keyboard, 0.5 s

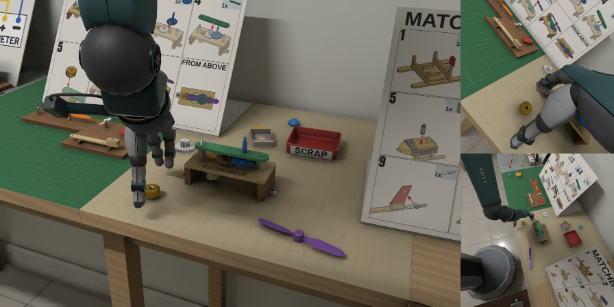R -105 330 559, 0 100 0, 15 0 99, 96, tips 16 -11 123, 22 103 125, 5 100 126. Base. Camera 364, 1 46 89, 100 -2 0

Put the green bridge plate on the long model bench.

> a1 r13 x19 thumb 0 12 1 index 0 -10 -1 middle 0 -14 0
